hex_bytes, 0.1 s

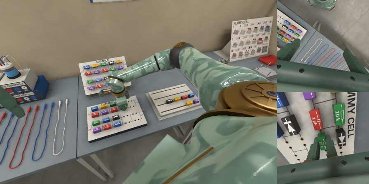R -86 554 411, 7 100 2, -32 1 95, 16. L -265 181 85, 0 100 0, -72 0 -69, 110. Base. Head -44 46. Camera 595, 0 72 69, 100 0 0

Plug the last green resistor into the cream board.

800800800800800800FFF800800800800800800000800800800800800
